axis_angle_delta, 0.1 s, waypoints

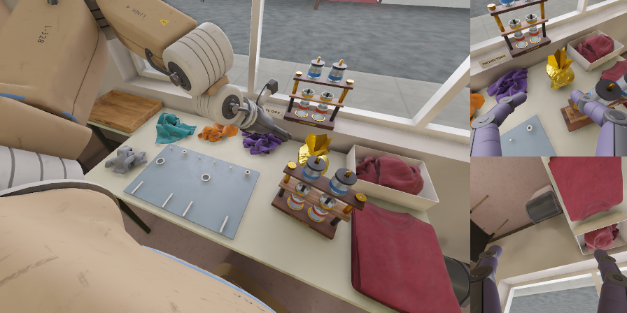R 460 -431 370, 40 -10 -91, 26 97 0, 126, tips 0 -74 146, 0 74 147. L 469 181 313, 75 -21 -63, -27 -96 0, 62, tips 0 39 146, 0 -39 146. Base. Head 36 48. Camera 91 45 626, 54 39 -74, 59 -81 0

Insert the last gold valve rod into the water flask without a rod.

done
